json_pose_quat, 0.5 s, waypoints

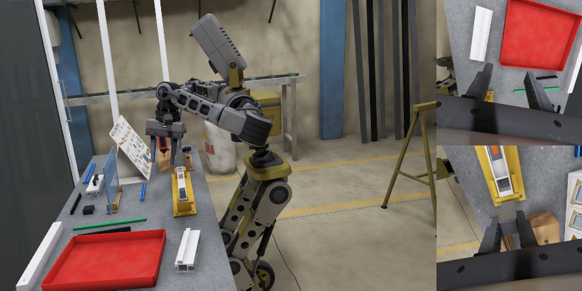R 317 -232 897, 0 -1 -100, 100 -2 0, 24. L 364 402 1063, 21 14 -97, 97 -19 18, 50. Base. Camera 312 1485 1436, -11 -95 -31, -99 14 -8
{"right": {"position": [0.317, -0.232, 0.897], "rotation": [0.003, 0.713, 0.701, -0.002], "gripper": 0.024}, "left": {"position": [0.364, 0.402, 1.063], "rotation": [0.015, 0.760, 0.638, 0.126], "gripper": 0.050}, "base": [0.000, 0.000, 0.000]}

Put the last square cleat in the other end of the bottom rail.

{"right": {"position": [0.315, -0.197, 0.866], "rotation": [0.001, 0.706, 0.708, 0.000], "gripper": 0.000}, "left": {"rotation": [0.016, 0.759, 0.640, 0.119]}}
